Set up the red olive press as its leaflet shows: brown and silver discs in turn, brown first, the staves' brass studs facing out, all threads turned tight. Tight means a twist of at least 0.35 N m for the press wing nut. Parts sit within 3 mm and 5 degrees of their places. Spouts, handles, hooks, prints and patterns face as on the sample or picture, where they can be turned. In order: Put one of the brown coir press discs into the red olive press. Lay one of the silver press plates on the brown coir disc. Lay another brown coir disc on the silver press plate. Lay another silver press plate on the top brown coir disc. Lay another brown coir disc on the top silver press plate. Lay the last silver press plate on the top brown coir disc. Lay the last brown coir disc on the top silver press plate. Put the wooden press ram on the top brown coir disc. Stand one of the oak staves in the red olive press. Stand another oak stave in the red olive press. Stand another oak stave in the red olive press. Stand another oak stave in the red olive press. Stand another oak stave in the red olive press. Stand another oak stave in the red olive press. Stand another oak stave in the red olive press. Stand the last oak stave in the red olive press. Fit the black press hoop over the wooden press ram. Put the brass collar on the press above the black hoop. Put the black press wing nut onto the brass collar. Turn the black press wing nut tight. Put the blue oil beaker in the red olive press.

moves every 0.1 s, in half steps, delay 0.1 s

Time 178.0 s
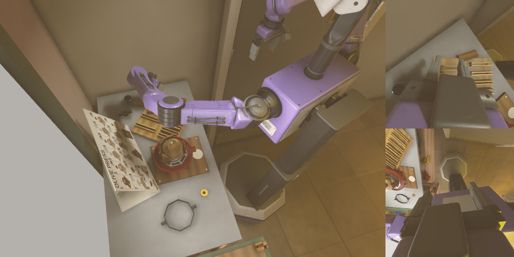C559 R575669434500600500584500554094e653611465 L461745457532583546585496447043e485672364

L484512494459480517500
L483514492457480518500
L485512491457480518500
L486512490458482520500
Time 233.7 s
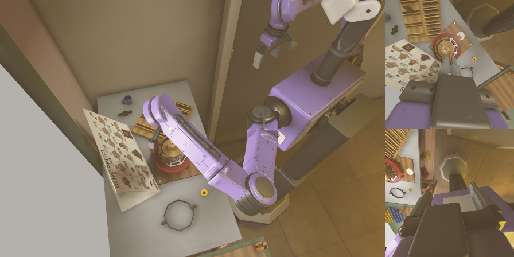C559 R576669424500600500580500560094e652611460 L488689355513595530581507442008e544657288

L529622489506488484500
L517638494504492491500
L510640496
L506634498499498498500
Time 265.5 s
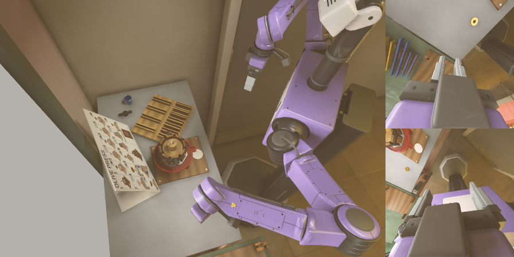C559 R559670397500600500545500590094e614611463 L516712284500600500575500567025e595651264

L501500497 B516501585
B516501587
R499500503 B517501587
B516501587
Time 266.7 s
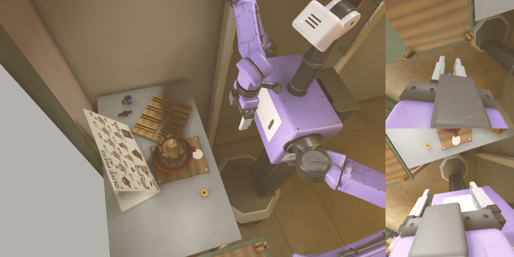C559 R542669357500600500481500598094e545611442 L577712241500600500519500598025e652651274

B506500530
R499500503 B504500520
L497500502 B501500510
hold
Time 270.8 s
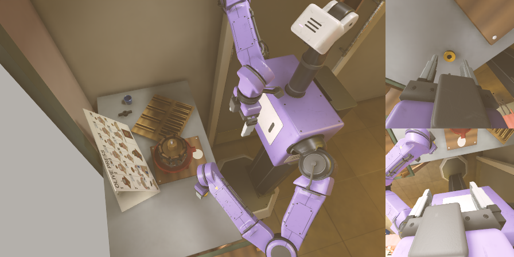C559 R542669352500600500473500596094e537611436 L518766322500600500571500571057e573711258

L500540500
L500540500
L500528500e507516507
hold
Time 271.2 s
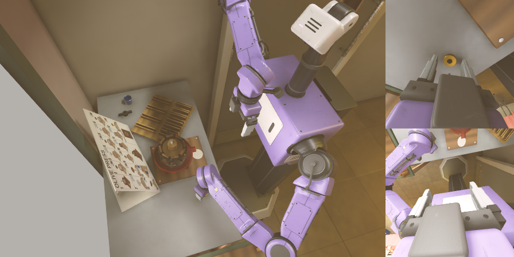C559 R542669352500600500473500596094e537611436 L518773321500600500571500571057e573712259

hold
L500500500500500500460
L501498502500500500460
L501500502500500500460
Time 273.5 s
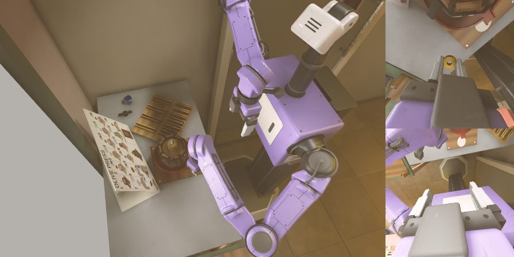C559 R542670352500600500473500596094e537611436 L509737338500600500571500571030e553698265

L439418598e420440591
L430422594e429442597
L419428585e440448600
L405442567
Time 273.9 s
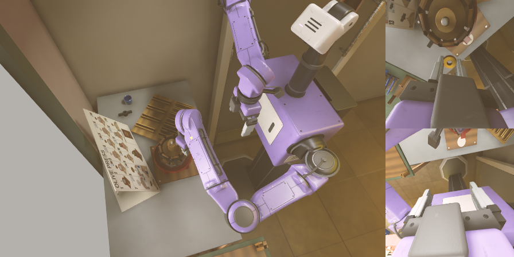C559 R542669352500600500473500596094e537611436 L499723354501600499571500571030e539687280

L400460544
L421488524
L452512509
L479520501
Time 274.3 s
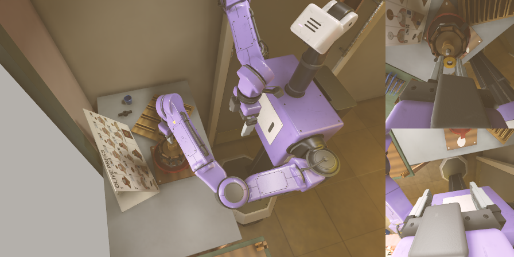C559 R542669352500600500473500596094e537611436 L484717362501600499571500571030e532681295

hold
hold
L499500498
hold
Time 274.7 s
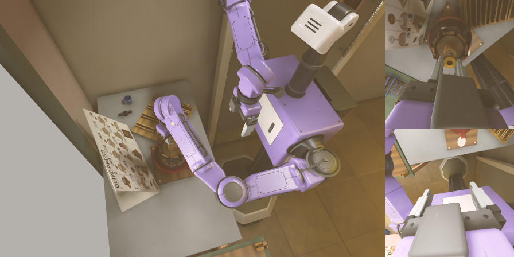C559 R542669352500600500473500596094e537611436 L482719362500600500571500571030e532682297

hold
L500508500502500503500e504520495
L500518500506500506500
L500530500
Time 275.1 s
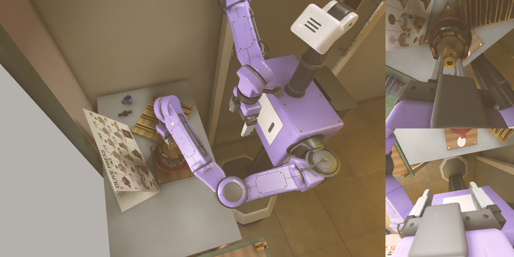C559 R542669352500600500473500596094e537611436 L482719362499600500571500571030e532683297

L500534500
L500534500
L501530502
L501520502
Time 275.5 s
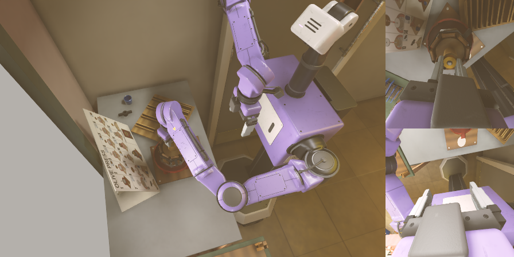C559 R542669352500600500473500596094e537611436 L482725362498600502571500571030e533688295

hold
hold
hold
hold
L500504500500500500517
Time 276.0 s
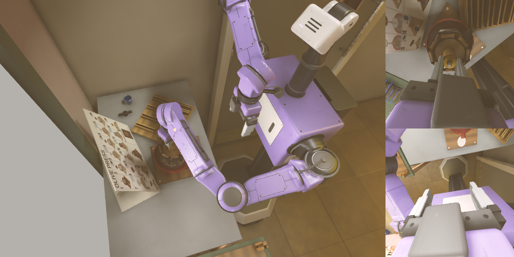C559 R542669352500600500473500596094e537611436 L482726362498600502571500571030e533689295

hold
hold
hold
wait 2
R488510510502496499500 L501488497e500500500
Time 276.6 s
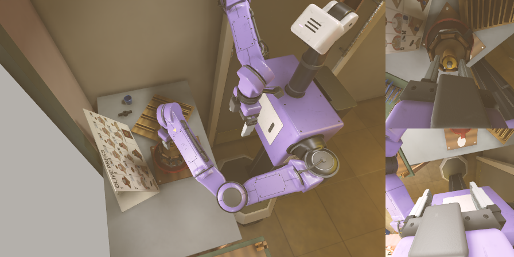C559 R542669352500600500473500596094e537611436 L482727362498600502571500571047e533690295

R472522520503488498500 L505478492
R445542540505478497500 L520470476
R424558555507470496500 L539472454
R408570568510466496500e431550548 L559474429e532486416
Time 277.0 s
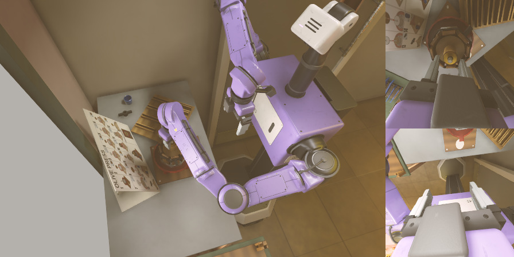C559 R537674356501600502466499594094e533613438 L484724360497600503571500571047e533689294

R405576570510462496500 L574476411499500498500e544486401
R403576571511462495500 L583480403e555488396
R403578571511462495500 L587482398498500497500e566486394
R401576572511462495500 L588484399e575488398
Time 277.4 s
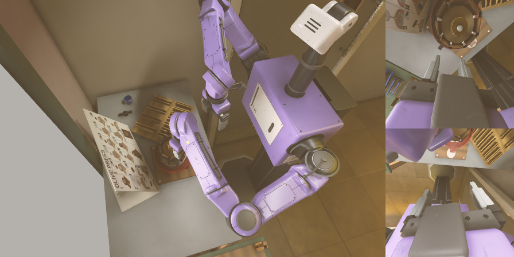C559 R521686368503600508446495584094e522622446 L496720346497600502571500571047e540686278

R401578572510460496500 L588484399e580484406
R399576573510460496500 L588486399498500497500e592488409
R399576573511462498500 L587486398e599486416
R398576571512462497500 L588486397498500497500e609486422
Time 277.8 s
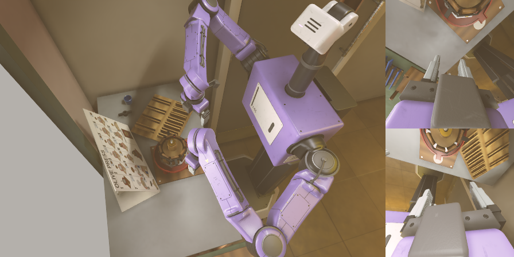C559 R502701381504599515427493567094e512636456 L512717327498600502571501571047e557684258

R398576571512462497500 L588486397498500497500e619486427
R397576572511460495500 L590486398e627482439
R397574572510462496500 L588486399498500497500e635478448
R396574571510462496500 L584486402e645478456
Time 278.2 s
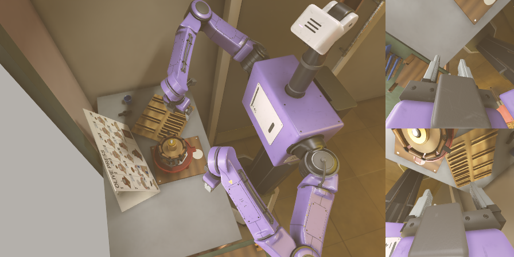C559 R487712392503598521414492551094e508645460 L525715311498600501571501571047e573683249

R396576571511462498500 L582488405498500497500
R395574569511460498500 L567490422
R395572569511460498500 L549492443
R392574568510460496500 L527496468
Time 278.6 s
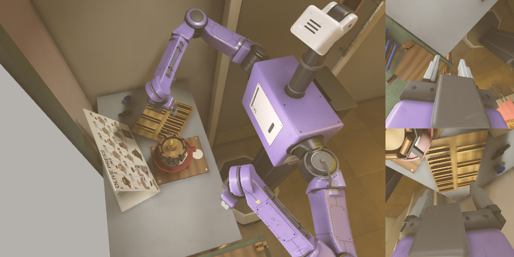C559 R470725404500596527405492530094e506656464 L537713297499600500571500571047e597679242

R390574570510460496500 L512498485
R389574568510460496500
R390572565511460498500e486556490
R388570562511462498500e485556481
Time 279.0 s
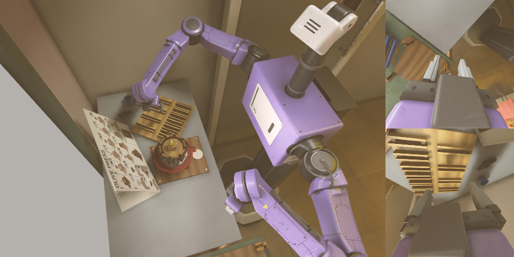C559 R452738415497595531400494507094e503665464 L540712294499600500571500571047e603677242

R386568560511462498500e485556472
R382566556511462498500e481556455 Le500498500
R377564549510460496500e479558437
R376562540508462497500
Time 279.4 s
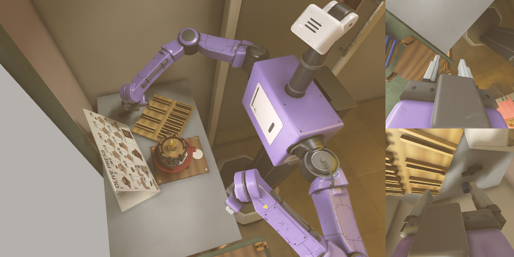C559 R433749425492593536401497485094e500675459 L540712294500600500571500571047e603677242

R384562533508464497500
R415556523506474501500
R446546513504482502500
R474528504
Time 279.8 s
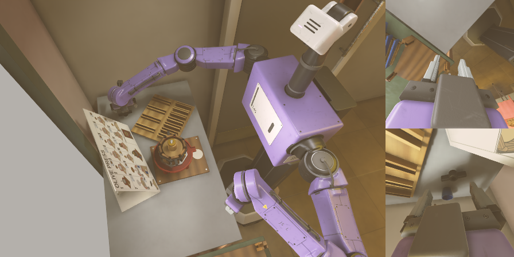C559 R416760431488592538406501467094e497685443 L540712294500600500571500571047e603677242

hold
hold
hold
hold
hold
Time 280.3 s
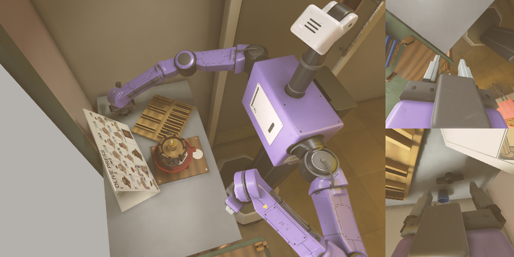C559 R414762432486591538407500464094e497688439 L540712294500600500571500571047e603677242

hold
R500508500
R499520498
R501534497
R500544496
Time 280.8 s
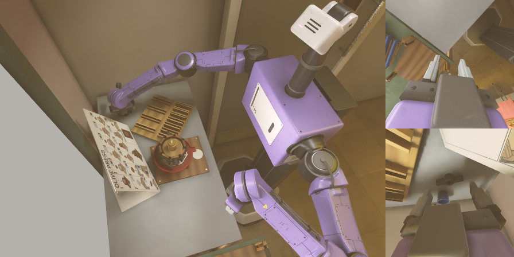C559 R414764431485591538407500464094e497689438 L540712294500600500571500571047e603677242

R499542498
R499534498
R500520500
hold
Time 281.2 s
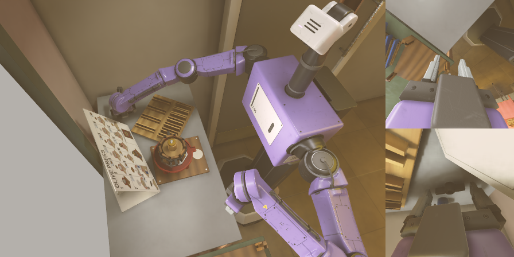C559 R413771431486591538407500464094e498693433 L540712294500600500571500571047e603677242

hold
R500500500500500500460
R500500500500500500460
R500500500500500500460
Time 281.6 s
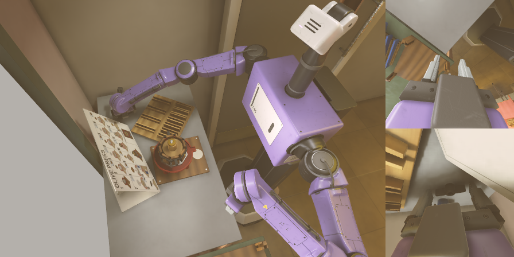C559 R413771431485591538407500464076e498694432 L540712294500600500571500571047e603677242

R500500500500500500490
R500500500500500500490
R500500500500500500490
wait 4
R502484499
R506466494
R522440479e494454565
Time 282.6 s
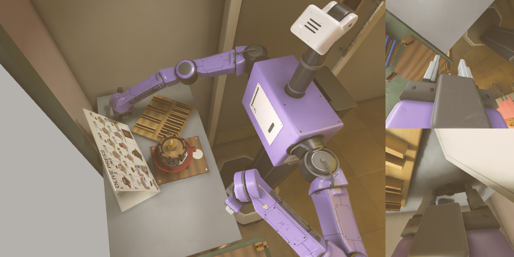C559 R414771431485591538407500464073e498694432 L540712294500600500571500571047e603677242

R543424459
R561414440
R574416430
R580420424
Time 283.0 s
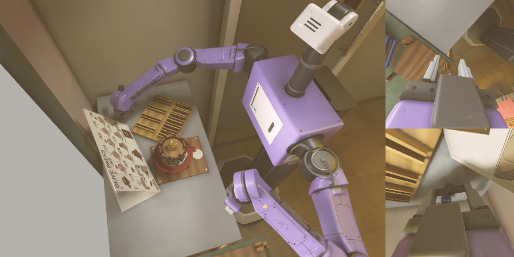C559 R419760425485591538407499464073e497685444 L540712294500600500571500571047e604676242

R582424420
R584428419e502454511
R584430419e502460503
R585430418 Le498504501
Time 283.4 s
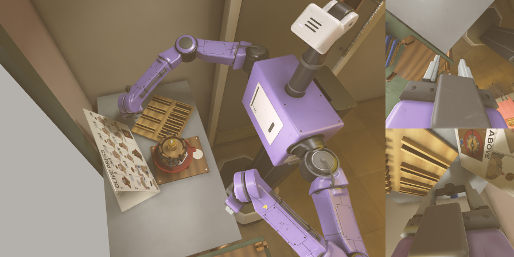C559 R432747412485591538407499464073e497675449 L540712294500600500571500571047e604676242

R584430416
R586432415
R586434415
R586434415
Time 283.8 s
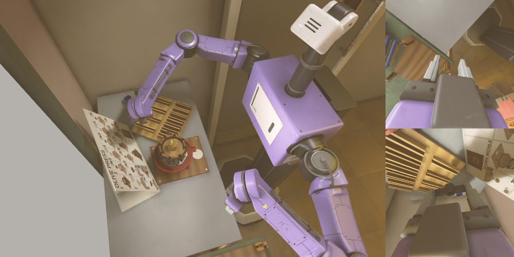C559 R446736399485591538407499464073e498668448 L540712294500600500571500571047e603677242

R586436415e503448453
R586436415e506448446
R586438412e509450442
R588442411e513448435
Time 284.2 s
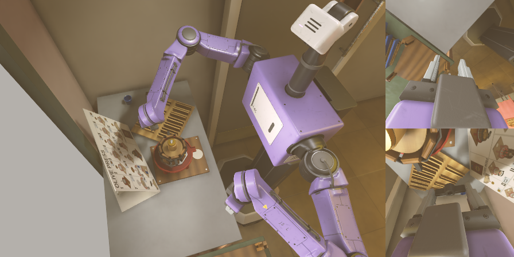C559 R460725384485591538407499464073e498659441 L540712294500600500571500571047e603677242

R588446411e517450433
R584458416e518456432
R578470425e518466434
R556494446
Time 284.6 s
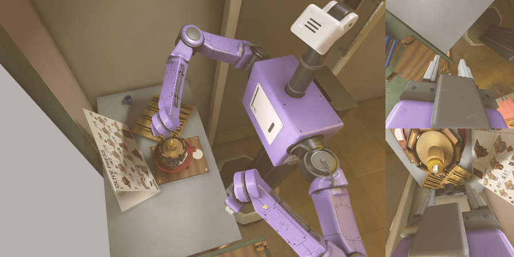C559 R475716370485591538407500464073e501651430 L540712294500600500571500571047e603677242

R533512470
R511516488
hold
R500504500
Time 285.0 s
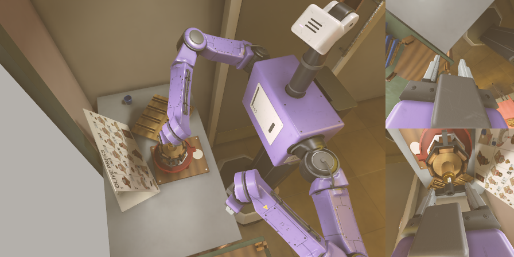C559 R482716362485591538407500464073e502649423 L540712294500600500571500571047e603677242

hold
hold
hold
R500506500
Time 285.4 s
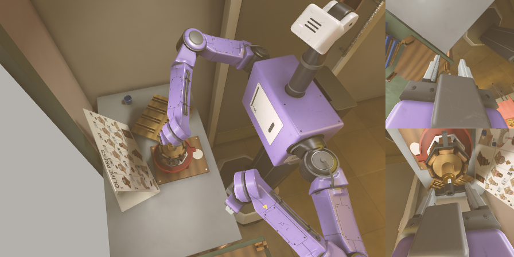C559 R482717362485591538407500464073e502649423 L540712294500600500571500571047e603677242

R498512501
R500516500
R500516500
hold
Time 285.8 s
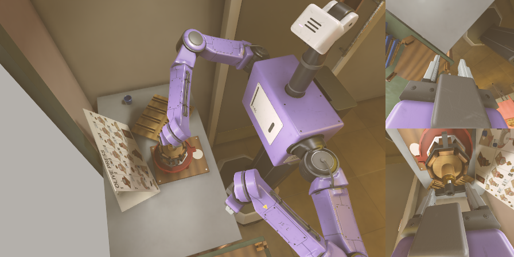C559 R482719362486591538407500464073e502650423 L540712294500600500571500571047e603677242

hold
R500506500500502500500
hold
hold
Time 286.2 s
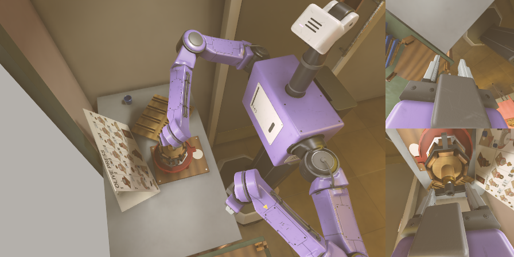C559 R482719362485591538407500464073e501650422 L540712294500600500571500571047e603677242

R500506500500500500500
R500506500500504500500
R501506502500514500500
R501504502500526500500
R501504502500536500500e502498489
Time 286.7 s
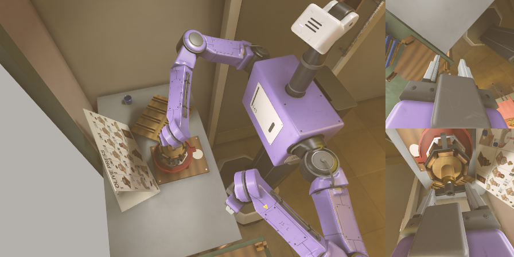C559 R482719362486591539406500467073e502650422 L540712294500600500571500571047e603677242

R501504502500542500500
R501504502500544500500
R501504502500544500500
R501504502500546500500
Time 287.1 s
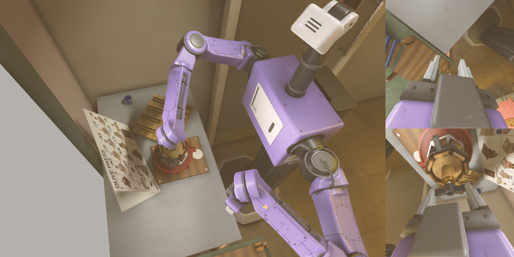C559 R482719362495591541401500489073e502649419 L540712294500600500571500571047e603676242

R501502502500546500500
R500502500500546500500e503500493
R500502500500542500500
R500502500500538500500
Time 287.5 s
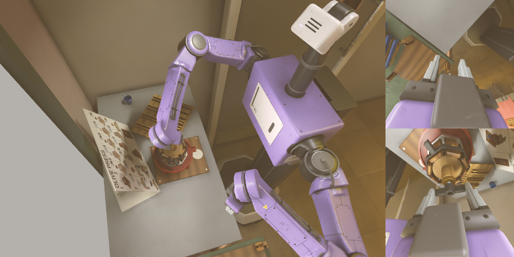C559 R482719362506591541401500515073e504648417 L540712294500600500571500571047e603677242

R500500500500528500500
R500496500
R500494500
R500494500500502500500
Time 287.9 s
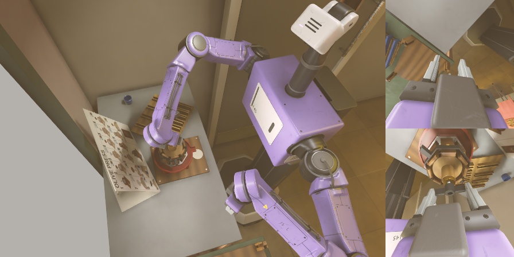C559 R482719362513591539405500532073e504648417 L540712294500600500571500571047e603677242

hold
hold
R500494500500500500516
hold
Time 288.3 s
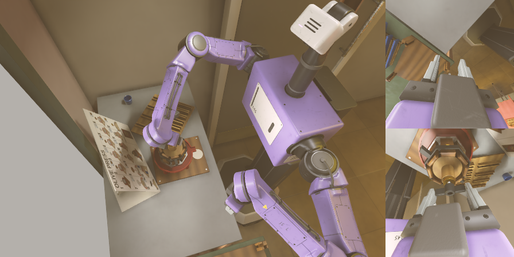C559 R482719362513591539406500533074e504647417 L540712294500600500571500571047e603677242

hold
hold
R500502500494500502500
R501504502486500504500
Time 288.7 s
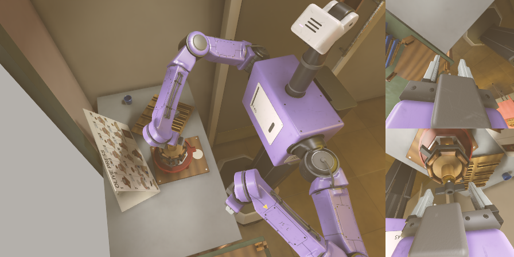C559 R482718362513591539406500533089e504647417 L540712294500600500571500571047e603677242

R501506502475500509500
R502506503469500510500
R499508503464500514500e487508584
R500506500461500513500
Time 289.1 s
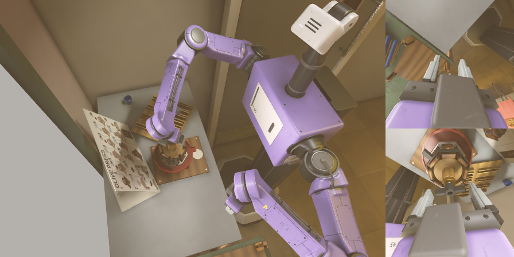C559 R482719362509596526406500533089e503647424 L540712294500600500571500571047e603677242

R500506500463500512500
R500504500465500512500
R500502500473500510500
hold
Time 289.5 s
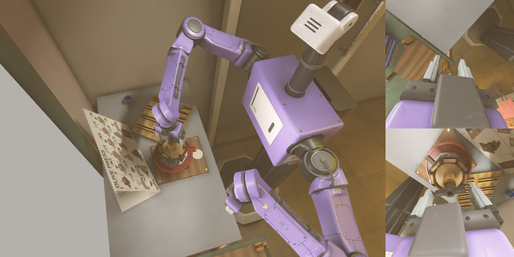C559 R482720362501600505406500533089e501648438 L540712294500600500571500571047e603677242

hold
hold
hold
R506502517
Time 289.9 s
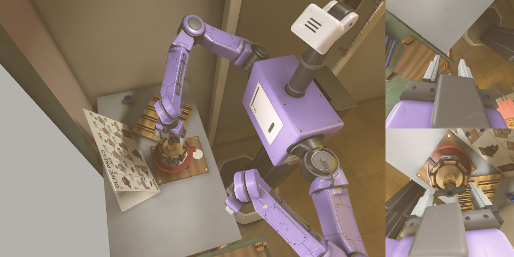C559 R482720362499600500406500533089e502649442 L540712294500600500571500571047e603677242

R514500534
R518500548
R523498544
R538500526e508498531
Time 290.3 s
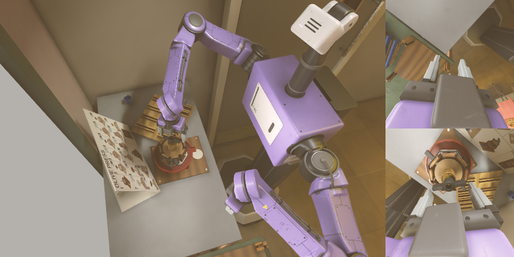C559 R484721367499600500406500533089e502649447 L540712294500600500571500571047e603677242

R556500502500500500488e504496510
R568500481
R569500471
R558500461502492499500
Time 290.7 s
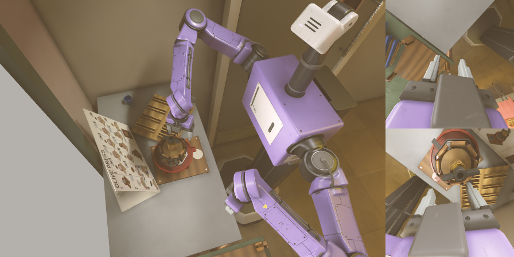C559 R493721368499600500406499533077e504648450 L540712294500600500571500571047e603676242

R544500453501482497500
R519500441501474497500
R496502434499472498500e488516439
R469502439500472500500e485526446
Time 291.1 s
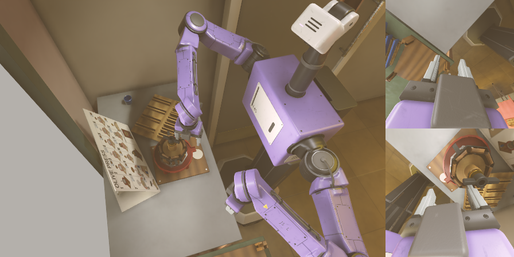C559 R500721360500600500403500524077e503646443 L540712294500600500571500571047e603676242

R449502457498472501500
R437500490498472501500
R436502526498472501500
R447502562498472501500
